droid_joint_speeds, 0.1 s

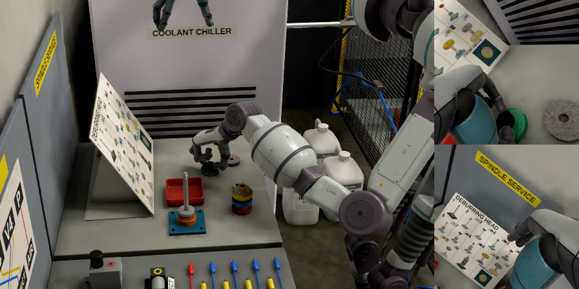R joints -9 138 28 117 94 -45 61, 651 -240 456, 0 0 -100, 100 0 0, 119, tips 21 -14 152, 30 130 154, 6 130 155. L joints 50 18 -57 106 27 -73 23, 607 -137 21, 2 -2 -100, -76 65 -3, 14, tips 24 -34 133, 26 -81 136, 8 -56 78. Torso joints 536. Camera 960 1407 1033, -21 -84 -51, -97 24 0

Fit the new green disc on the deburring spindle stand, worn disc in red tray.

[0.00, 0.00, 0.00, 0.00, 0.00, 0.00, 0.00, 0.00, 0.000, 0.000, 0.000, 0.000, 0.000, 0.000, 0.000, 0.000, 0.000, 0.00, -0.01, -0.01, 0.00, -0.01, 0.00, 0.01, 1.00, 0.000, 0.000, 0.000, 0.000, 0.000, 0.000, 0.000, 0.000, 0.000, 0.000]
